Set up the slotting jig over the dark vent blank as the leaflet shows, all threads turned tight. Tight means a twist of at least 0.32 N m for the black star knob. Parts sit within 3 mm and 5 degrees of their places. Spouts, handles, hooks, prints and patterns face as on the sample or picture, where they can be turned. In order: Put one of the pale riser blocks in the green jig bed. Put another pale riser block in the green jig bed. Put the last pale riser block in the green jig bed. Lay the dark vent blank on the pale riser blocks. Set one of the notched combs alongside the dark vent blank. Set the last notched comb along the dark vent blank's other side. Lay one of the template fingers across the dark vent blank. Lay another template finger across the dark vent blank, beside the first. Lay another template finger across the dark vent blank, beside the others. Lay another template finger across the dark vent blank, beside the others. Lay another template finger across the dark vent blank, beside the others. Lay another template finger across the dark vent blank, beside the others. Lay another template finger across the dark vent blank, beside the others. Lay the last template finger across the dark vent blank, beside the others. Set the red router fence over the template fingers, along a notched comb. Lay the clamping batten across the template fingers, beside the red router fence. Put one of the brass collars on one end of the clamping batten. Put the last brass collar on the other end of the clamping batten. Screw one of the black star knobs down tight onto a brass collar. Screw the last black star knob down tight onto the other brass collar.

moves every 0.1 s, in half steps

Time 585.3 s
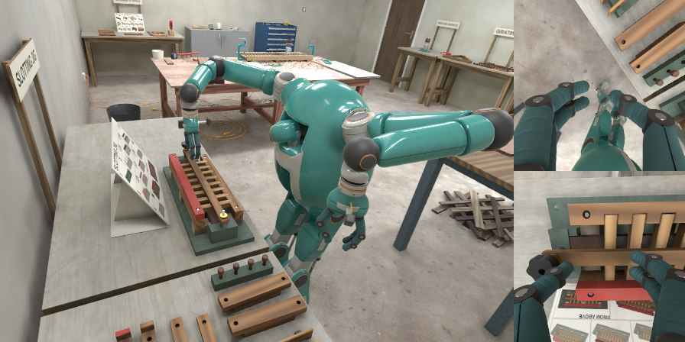C530 R446643529499600500544500410072t500458645i512547647m488547647e464576602 L560625390500600500404500527025t500522646i512479647m488479646e633554407

R458500510t500496500
R465500524t500495500
R476500537t500493500
R491502545t500491500
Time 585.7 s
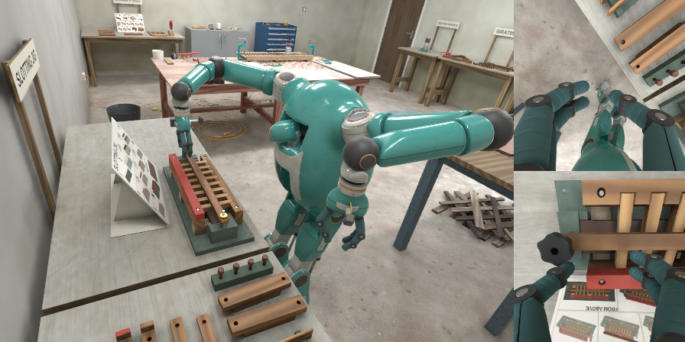C530 R438642533499600499545500411071t500458645i512547647m488547647e464577603 L560625390500600500404500527025t500522646i512479647m488479646e633554407

R511502544t500490500
R531502540t500492500
R541502524t500497500
R542502508
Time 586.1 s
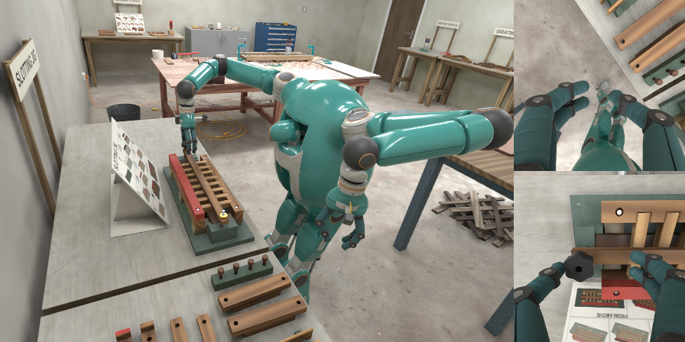C530 R441643540499600500545500411083t500447645i512547647m488547647e467576610 L560625391500600500404500527025t500522646i512479647m488479646e633554407

R538500490t500503500
R531500478t500505500
R519500466t500506501e489496474
R505498457t500508501
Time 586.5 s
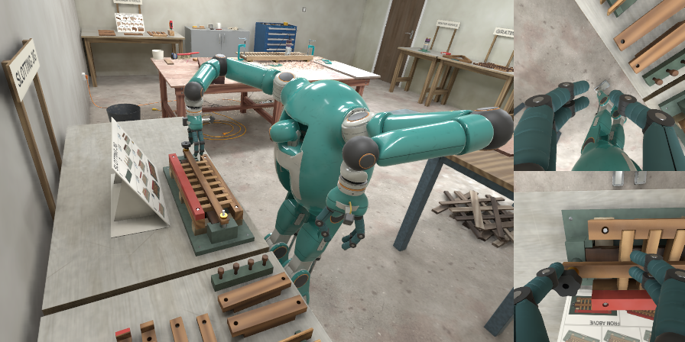C530 R450643537499600500544501410085t500445645i512547647m488547647e467575609 L560625391500600500404500527025t500522646i512479647m488479646e633554407

R486498454t500510501
R465500457t500509500
R452502475t500503500
R453502495t500499500
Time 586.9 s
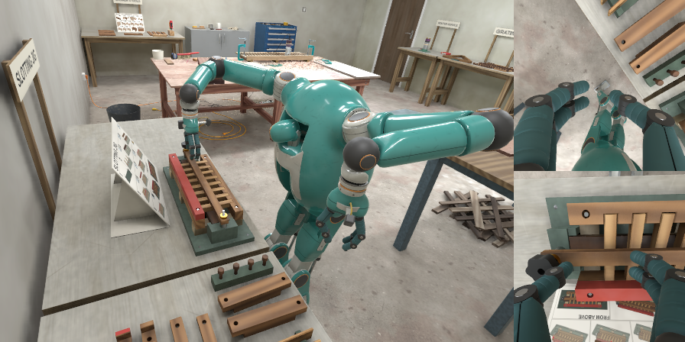C530 R445643529499600500544500410072t500458645i512547647m488547647e464576601 L560625390500600500404500527025t500522646i512479647m488479646e633554406

R459500512t500497500
R465500524t500495500
R476500537t500493500
R491500545t500491500
